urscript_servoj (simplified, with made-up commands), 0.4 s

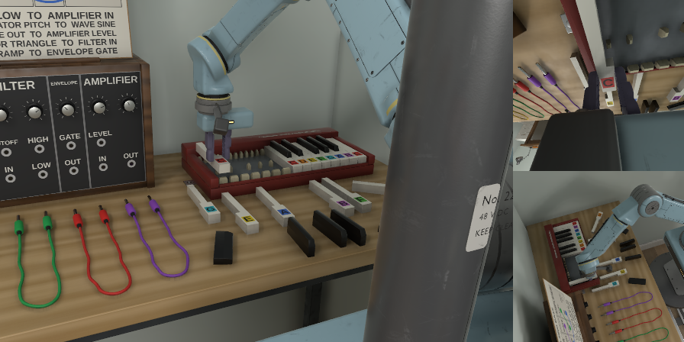R joints 10 48 23 86 -38 59 4, 645 38 79, 0 1 -100, 1 -100 -1, 21. Torso joints 494. Camera -220 361 415, 84 -41 -37, -42 -91 4
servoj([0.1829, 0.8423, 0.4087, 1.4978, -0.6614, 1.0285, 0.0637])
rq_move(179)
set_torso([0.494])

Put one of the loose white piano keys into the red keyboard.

servoj([0.1777, 0.8633, 0.3996, 1.5050, -0.6605, 0.9940, 0.0823])
rq_move(255)
